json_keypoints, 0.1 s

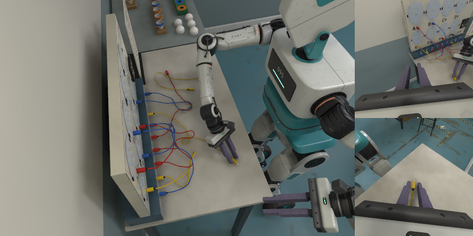R 336 132 22, -32 48 -82, 83 55 0, 24. L 354 433 306, 81 -30 -50, -34 -94 0, 24. Base. Camera 597 626 1087, -5 -59 -81, -98 18 -8
{"right": {"points": [374.5, 74.2, 120.5, 317.9, 119.5, 22.4, 354.5, 143.8, 22.3]}, "left": {"points": [256.1, 468.3, 365.8, 346.4, 412.1, 306.1, 361.3, 453.4, 306.0]}, "base": [0.0, 0.0, 0.000]}

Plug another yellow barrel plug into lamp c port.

{"right": {"points": [372.6, 76.4, 117.8, 316.4, 121.9, 19.6, 353.1, 146.1, 19.6]}, "left": {"points": [256.1, 468.4, 365.8, 346.4, 412.1, 306.2, 361.4, 453.3, 306.0]}}
